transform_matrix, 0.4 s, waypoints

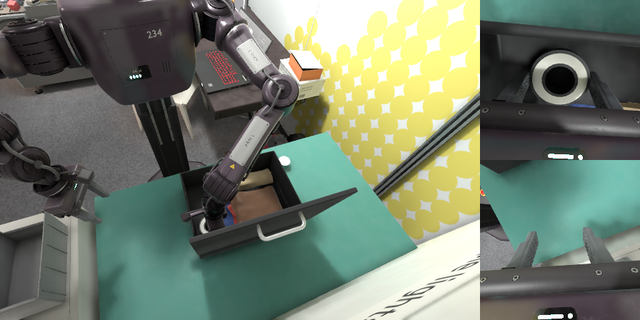R 376 -241 261, 11 26 -96, 92 -39 0, 62. L 466 18 32, -2 -13 -99, -99 14 0, 78. Base. Camera 750 -56 848, -50 30 -82, 45 89 6
right matrix: 0.374 0.921 0.108 0.376 0.885 -0.389 0.257 -0.241 0.279 -0.001 -0.960 0.261; gripper: 0.062
left matrix: -0.136 -0.990 -0.021 0.466 -0.982 0.138 -0.131 0.018 0.133 0.003 -0.991 0.032; gripper: 0.078
base: 0.000 0.000 0.000

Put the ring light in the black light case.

right matrix: 0.373 0.921 0.108 0.376 0.885 -0.389 0.257 -0.240 0.279 0.000 -0.960 0.261
left matrix: -0.136 -0.991 -0.016 0.466 -0.981 0.137 -0.140 0.018 0.141 -0.004 -0.990 0.026; gripper: 0.068
base: 0.000 0.000 -0.001
